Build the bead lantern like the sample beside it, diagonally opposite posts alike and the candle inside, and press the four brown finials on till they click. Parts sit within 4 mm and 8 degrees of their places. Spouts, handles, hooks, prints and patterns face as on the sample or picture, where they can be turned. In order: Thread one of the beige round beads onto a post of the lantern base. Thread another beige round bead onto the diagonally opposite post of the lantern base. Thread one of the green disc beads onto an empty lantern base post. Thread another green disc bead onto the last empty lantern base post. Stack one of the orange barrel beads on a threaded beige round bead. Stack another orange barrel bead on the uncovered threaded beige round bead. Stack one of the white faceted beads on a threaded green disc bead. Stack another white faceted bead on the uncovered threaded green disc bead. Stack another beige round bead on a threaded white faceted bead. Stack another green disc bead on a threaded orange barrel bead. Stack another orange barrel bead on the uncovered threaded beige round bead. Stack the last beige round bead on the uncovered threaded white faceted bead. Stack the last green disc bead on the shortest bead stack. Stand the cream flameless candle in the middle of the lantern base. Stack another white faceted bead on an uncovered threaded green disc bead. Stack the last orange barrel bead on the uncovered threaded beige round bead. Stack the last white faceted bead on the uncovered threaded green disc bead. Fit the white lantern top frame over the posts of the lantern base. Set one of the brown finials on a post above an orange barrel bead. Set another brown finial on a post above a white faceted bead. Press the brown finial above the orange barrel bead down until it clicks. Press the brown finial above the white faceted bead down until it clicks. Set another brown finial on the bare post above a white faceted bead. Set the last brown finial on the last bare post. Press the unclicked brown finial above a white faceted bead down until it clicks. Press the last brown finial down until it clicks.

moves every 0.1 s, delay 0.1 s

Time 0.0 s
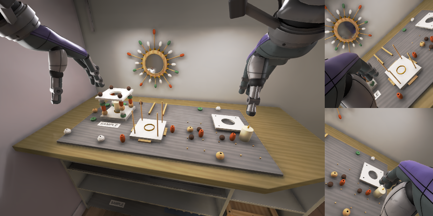C529 R548529316500600500541500591096t515488623i521606624m504606625r487607622e594503247 L449527325500600500459500409096t515512623i521394624m504394625r487393622e384520274 E524529

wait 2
R500501500e501499500 L500501500e500500500
Re501497499 Le499500500
Re502495499 Le499499500
Re502494499 L500501500e499499500
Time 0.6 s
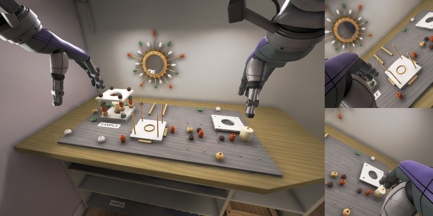C529 R548531316500600500541500591096t515488623i521606624m504606625r487607622e595504247 L449529326500600500459500409096t515512623i521394624m504394625r487393622e383522274 E524529

R500501500e502493499 Le498499501
Re502492499 Le499499501
Re502490498 Le499498500
Re502490498 L500501500e499499500
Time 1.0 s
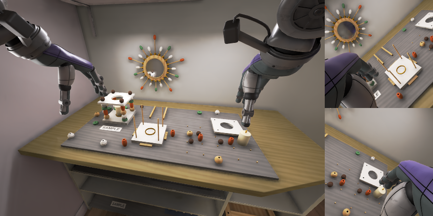C529 R549538317500600500541500591096t515488623i521606624m504606625r487607622e596507248 L450536327500600500459500409096t515512623i521394624m504394625r487393622e383528276 E524529

Re502489498 Le499499500
Re502488498 Le499499499
Re502488498 Le500498499
Re501487497 Le500498498
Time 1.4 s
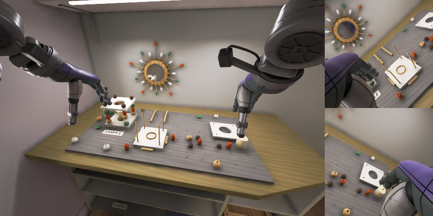C529 R550547319500600500541500591096t515488623i521606624m504606625r487607622e598512249 L451545329500600500459500409096t515512623i521394624m504394625r487393622e384537277 E524529

Re501489498 Le500499498
Re500489498 Le501498497
Re500488497 L500499500e501497496
R500500500e500489498 Le501497496
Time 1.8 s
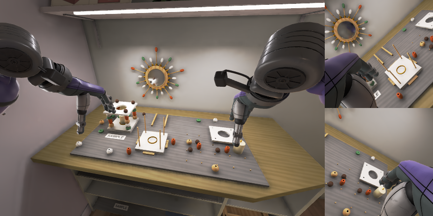C529 R551556322500600500541500591096t515488623i521606624m504606625r487607622e599516250 L452554331500600500459500409096t515512623i521394624m504394625r487393622e385545279 E524529

R500500500e500492498 L500500500
Re499494498 Le500498498
R500498500 L500498500
R500498500e500497499 Le500498499
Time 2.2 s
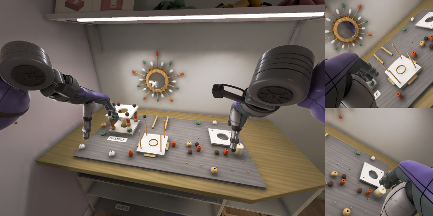C529 R552560323500600500541500591096t515488623i521606624m504606625r487607622e599517251 L453558333500600500459500409096t515512623i521394624m504394625r487393622e386548279 E524529

hold
hold
hold
hold
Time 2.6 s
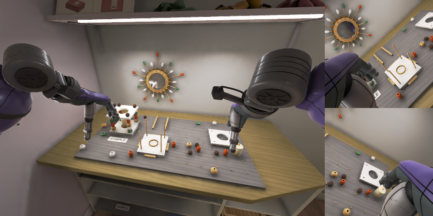C529 R552561323500600500541500591096t515488623i521606624m504606625r487607622e599518251 L453559333500600500459500409096t515512623i521394624m504394625r487393622e386549279 E524529

R500499500
B502502500
L500500500 B507506499
B514512497
B522518496
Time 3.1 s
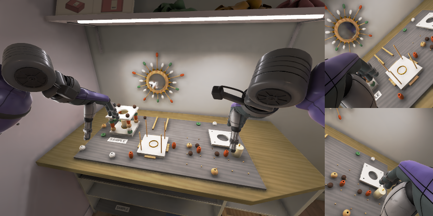C529 R552561324500600500541500591096t515488623i521606624m504606625r487607622e599518252 L453559333500600500459500409096t515512623i521394624m504394625r487393622e386549280 E524529

B529523495
B534527494
B539531493
B541533492
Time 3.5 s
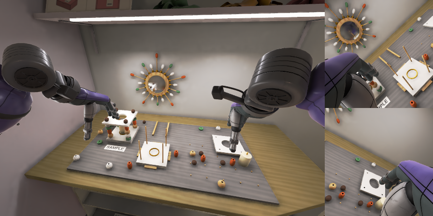C529 R552561323500600500541500591096t515488623i521606624m504606625r487607622e599518251 L453559333500600500459500409096t515512623i521394624m504394625r487393622e386549279 E524529

B544535492
B544535492
B545536492
B543535492
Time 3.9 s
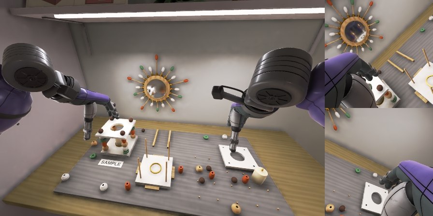C529 R552561323500600500541500591096t515488623i521606624m504606625r487607622e599517251 L453559333500600500459500409096t515512623i521394624m504394625r487393622e386549279 E524529

B539532493
B535528493
B529524494
B524519496
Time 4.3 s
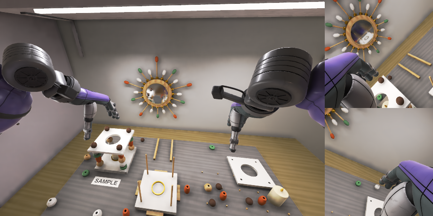C529 R552561323500600500541500591096t515488623i521606624m504606625r487607622e599517251 L453559333500600500459500409096t515512623i521394624m504394625r487393622e386549279 E524529

B517514497
B510508498
hold
hold
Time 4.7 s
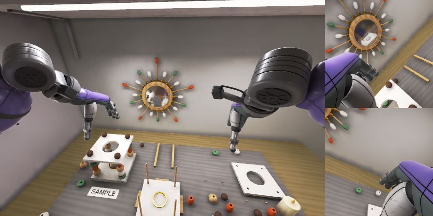C529 R552561323500600500541500591096t515488623i521606624m504606625r487607622e600517251 L453559333500600500459500409096t515512623i521394624m504394625r487393622e386549278 E524529

hold
hold
hold
hold
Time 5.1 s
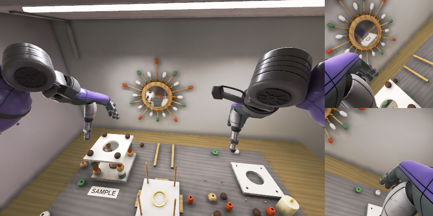C529 R552561323500600500541500591096t515488623i521606624m504606625r487607622e599517251 L453559333500600500459500409096t515512623i521394624m504394625r487393622e386549279 E524529

hold
hold
Li499500500m500504500
Li498500500m500524497r500516501
Li496500500m501551480r500543492
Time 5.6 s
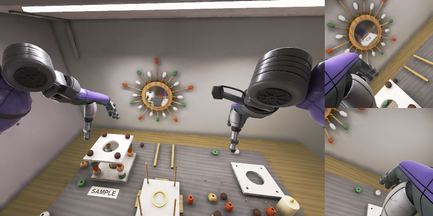C529 R552561323500600500541500591096t515488623i521606624m504606625r487607622e599517251 L453559333500600500459500409096t515512623i521394624m504396625r487393622e386549279 E524529

Li495500500m502555456r502563465
Lm502535456r503549448
Lm501513472r502523457
hold
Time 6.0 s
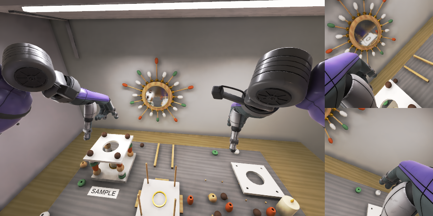C529 R552561323500600500541500591096t515488623i521606624m504606625r487607622e599517251 L453559333500600500459500409072t515512623i516396624m506455582r490460581e386549279 E524529

Lm500501495r500501493
Lr500500495
Ri499500500m500496500
Ri497500500m500476497r500484501 Lr500499498
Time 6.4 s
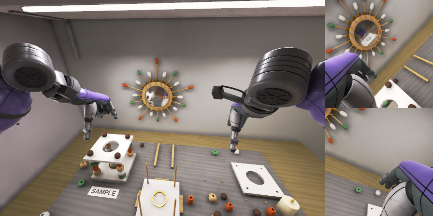C529 R552561323500600500541500591096t515488623i521606624m504606625r487607622e599517251 L453559333500600500459500409071t515512623i515396624m506456575r490460567e386549279 E524529

Ri496500500m501449480r500456492
Ri495500500m502445456r502438465
Rm502465456r503451448
Rm501487472r503477457
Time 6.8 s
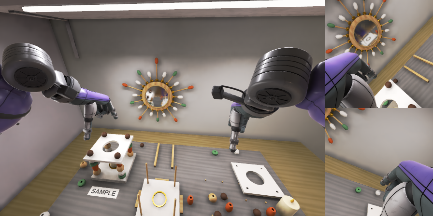C529 R552561323500600500541500591074t515488623i516605624m505549595r488551602e599517251 L453559333500600500459500409071t515512623i515396624m506456574r490460566e386549279 E524529

hold
Rm500498495r500499493
Rr500501495
hold
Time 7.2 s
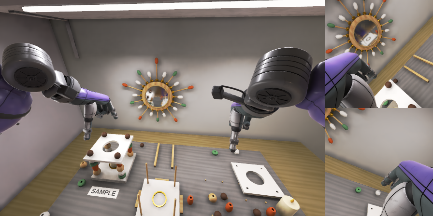C529 R552561323500600500541500591072t515488623i515605624m506543576r490539569e599517251 L453559333500600500459500409071t515512623i515396624m506456574r490460566e386549279 E524529

R502501500t500504501i500491502m500500499r500501498 L500501502t500496501i500504501
R507505499501499502500t500509502i500485502 L501506506499499498500t500491501i500509501
R513509498501498504500t500511501i500484501 L502510511498498496500t500489501i500512500
R520513496502497508500t500513500i500488500 L502514517497497492500t500487500
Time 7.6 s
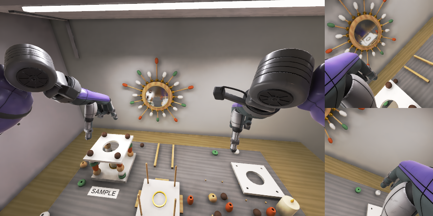C529 R554562323498600501540500592060t515494624i515594626m506543574r490540566e602520248 L453561335502600499460500408060t515506624i515405627m506456574r490460566e386550279 E524529

R524515495504495511500t500511500i500489500 L502517520497495489500t500488500i500503498
R526516495505494513500t500511500i500488500 L502519520496494488500t500487500i500505499
R526516495505494513500t500512500i500490500 L502518520496494488500t500487500i500511500
R525516496504495513500t500511500i500495500 L502517521496495488500t500488500i500513500
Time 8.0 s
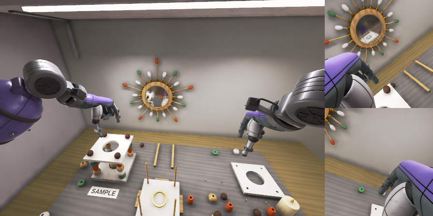C529 R563569321482598506533501594038t515508625i515579626m506543574r490540566e612529234 L454568343518598494467500406042t515491624i515413625m506456574r490460566e388557279 E524529

R524516496504496512500t500505500 L502518520496495488500t500499500i500502500
R520513497503497508500t500509499i501486498m500500499r500500499 L502515517498496492500t501487499i501513499m500500498r500500499
R515510497502498504500t499500500i500498500m500501500r499500500 L501511512499498496500t500501500i500503500m500501500r501500500
R508505499t500503500i500497500r499500500 L500505506500499498500t500498500i500504500
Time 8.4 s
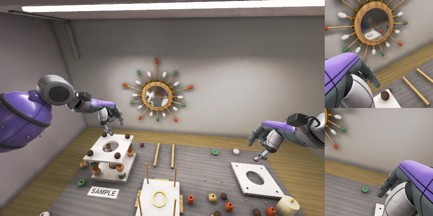C529 R572575320468594509528500596023t515518624i516570625m506543574r490540566e616535224 L456574350532594491473500404025t516480624i516425625m506456574r490460565e390561279 E524529

Ri499506500m500500501r500500501 L500502502m500500501r500500501
Rt500501500i499503500 Li499499500
hold
E499504
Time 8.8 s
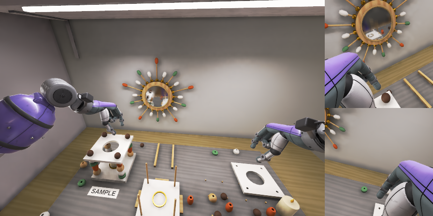C529 R573575320467594510527500596025t515519624i515574625m506544575r490540566e616535224 L456575351533594491473500404026t515481624i515425625m506456574r490460566e390562279 E524529

E497524
E493555
E490585
E488600
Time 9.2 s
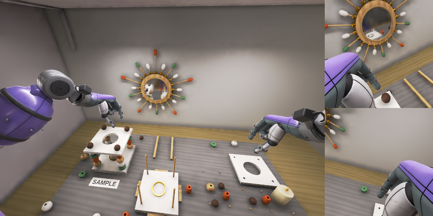C536 R571572322467594509525500597025t515519624i515574625m506543575r490540566e616532227 L454572352533594492475500403026t515481624i515425625m506456574r490460566e389559278 E523536

E489594
E492568
hold
hold
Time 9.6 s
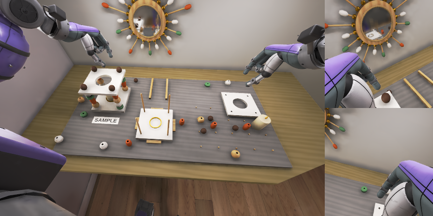C557 R567565331467594507521500598025t515519624i515574625m506543575r490540566e616524238 L448565355534594493479500402026t515481624i515425625m506456574r490460566e387551278 E520557

hold
hold
hold
hold
R495508498500499500500 L492495501
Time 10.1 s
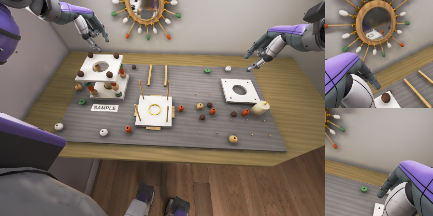C559 R566564332467594507521500598025t515519624i515574625m506543575r490540566e616524239 L448564355534594493480500402026t515481624i515425625m506456574r490460566e387551278 E520559

R490518496500497500500 L482493502
R484529495500491500500 L468498500500498499500
R482534495500486500500 L458508498499497499500
R479538494500483500500e497512506 L453516496499496499500
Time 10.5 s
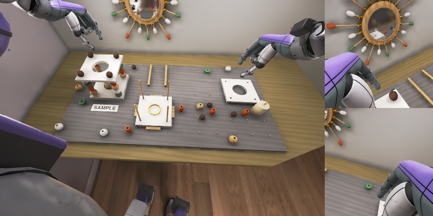C559 R562573330466594504512500599025t515519624i515574625m506543575r490540566e616529240 L438563355535594494482501402026t515481624i515425625m506456574r490460566e386554274 E520559

R479536494500483499500 L455522495500495499500
R480537494500483499500 L457526493500495499500
R479539493500482500500 L457529492500495499500
R479538493500483500500 L459530493500495499500
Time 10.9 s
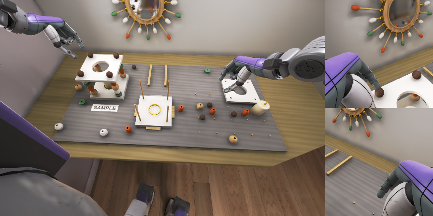C559 R553589327467594495486500599025t515519624i515574625m506543575r490540566e613534244 L419572353537593496488501401026t515481624i515425625m506456574r490460566e388564265 E520559

R480535494500484500500 L461532494499495499500
R483531495500489500500 L464536494499495499500
R488522496500495500500 L469538494500496499500
R494511497 L475541495500496499500
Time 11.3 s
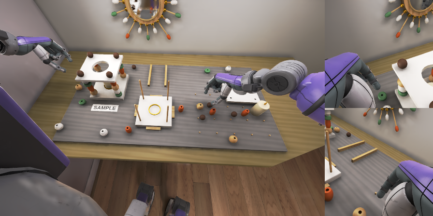C559 R545603324469594489467500594025t515519624i515574625m506543575r490540566e610541248 L403587350540592498495500400026t515481624i515425625m506456574r490460566e391570258 E520559

R498503499 L482542497500496499500
L490536498
L496526499
L500514500
